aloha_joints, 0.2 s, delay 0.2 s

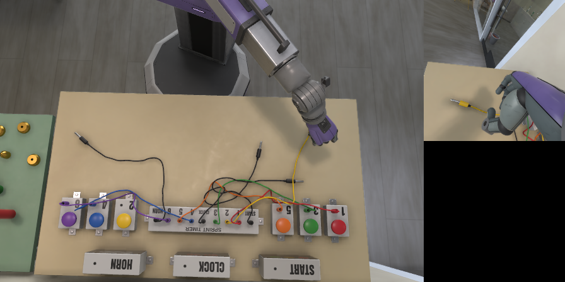R joints -60 83 101 11 -55 -14, 341 591 141, -11 -9 -99, 32 94 -12, 17, tips 17 23 105, 17 73 106, 6 36 87, -9 32 78, -18 32 71. Torso joints 699. Base. Camera 711 386 1120, -21 -9 -97, -38 92 0
[-1.040, 1.457, 0.101, 0.197, -0.961, -0.245, 0.18, 0.017, 0.023, 0.105, 0.017, 0.073, 0.106, 0.006, 0.036, 0.087, -0.009, 0.032, 0.078, -0.018, 0.032, 0.071, 0.699, 0.000, 0.000, 0.000]

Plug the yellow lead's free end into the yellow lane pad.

[-0.978, 1.270, 0.128, 0.753, -0.934, -0.641, 0.19, 0.017, 0.022, 0.105, 0.017, 0.073, 0.106, 0.006, 0.037, 0.087, -0.009, 0.032, 0.078, -0.018, 0.032, 0.071, 0.699, 0.000, 0.000, 0.000]
